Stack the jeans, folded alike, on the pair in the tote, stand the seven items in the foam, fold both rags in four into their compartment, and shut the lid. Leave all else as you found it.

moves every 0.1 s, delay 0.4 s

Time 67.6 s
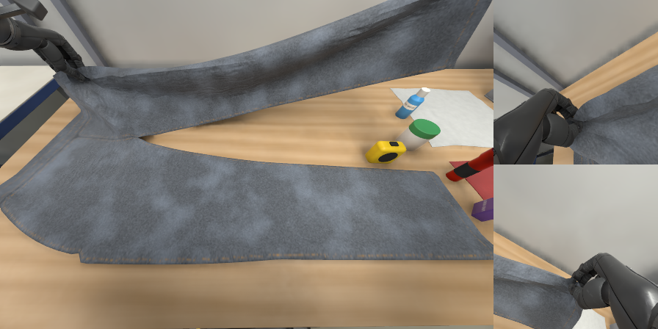C557 R592511349502597524509476597000t519548621i521561626m505554624r487551622l473553609e620519260 L391557359498599511518511402000t517455621i520439625m504442625r487446622l473445609e376532256 E500538

L500484482503503501500
L500485483503503500500
L501487486502503500500
L501490489502502500500
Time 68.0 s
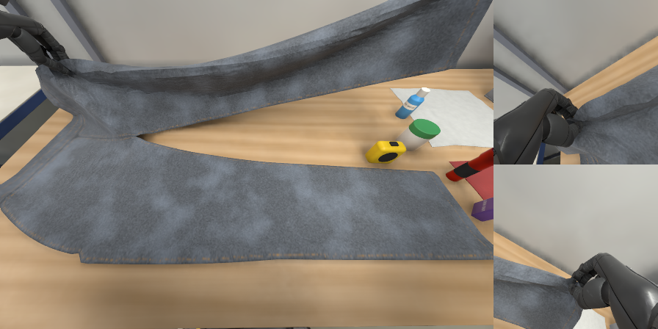C557 R592511349502597524509476597000t519548621i521561626m505554624r487551622l473553609e620519260 L390550353498599515515515402000t517455621i520439625m504443625r487446622l473445609e374532251 E500538

L501493492
Lm501513494
L501497498
hold
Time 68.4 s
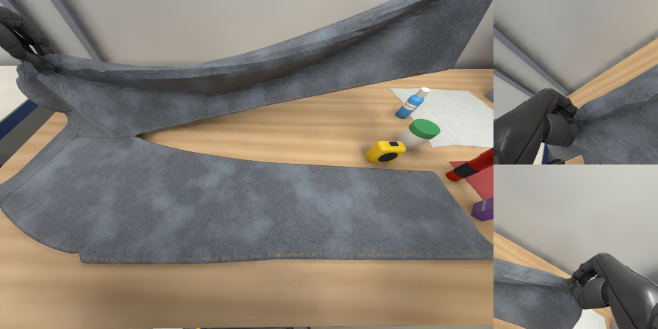C557 R592511349502597524509476597000t519548621i521561626m505554624r487551622l473553609e620519260 L390545347498598519511519402000t517455621i520439625m504443625r487446622l473445609e371533246 E500538

Lt505463474
hold
hold
hold
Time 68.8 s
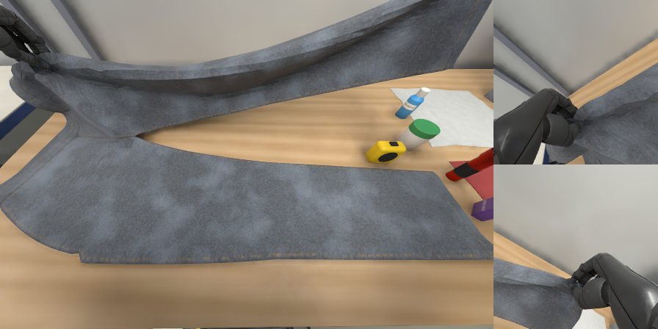C557 R592511349502597524509476597000t519548621i521561626m505554624r487551622l473553609e620519260 L390544346498598519511519402000t517455621i520439625m504443625r487446622l473445609e371534244 E500538

B498500500
B491500500
L500498498 B477500500
B461500500
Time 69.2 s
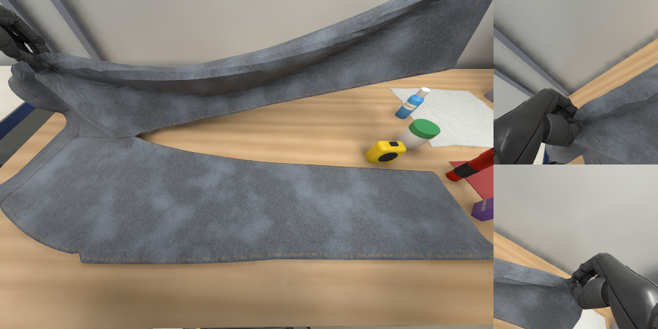C557 R592511349502597524509476597000t519548621i521561626m505554624r487551622l473553609e620519260 L390544346498598519511519402000t517455621i520439625m504443625r487446622l473445609e371534244 E500538

B448500501
B442500501
Lm501513493 B439500501
B442501500
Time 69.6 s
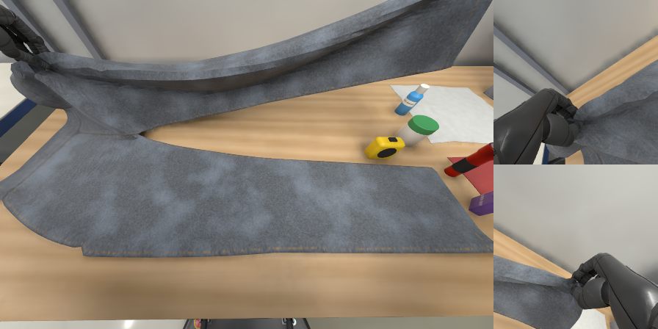C557 R592512348502597523509477597000t519548621i521561626m505554624r487551622l473553609e620518260 L390544345498598519511519402000t517455621i520439625m504443625r487446622l473445609e370533244 E500538

B450501500
B462500500
B476500501
hold
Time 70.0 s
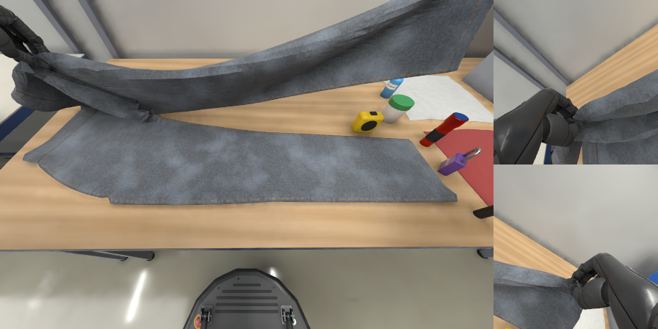C557 R592511349502597524509476597000t519548621i521561626m505554624r487551622l473553609e620519264 L390544346498598520511520403000t517455621i520439625m504443625r487446622l473445609e370534248 E500538

hold
hold
hold
hold
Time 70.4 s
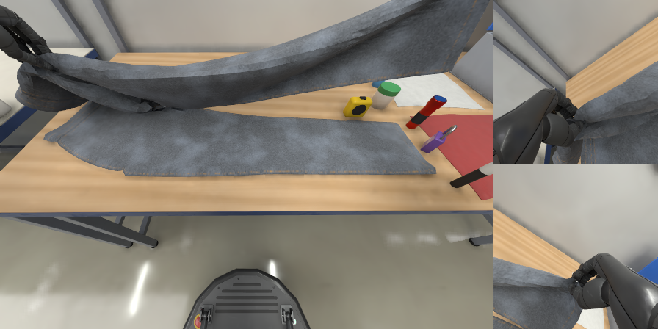C557 R592511350502597524509476597000t519548621i521561626m505554624r487551622l473553609e620519262 L390544347498598520511520403000t517455621i520439625m504443625r487446622l473445609e371534246 E500538

hold
hold
hold
hold
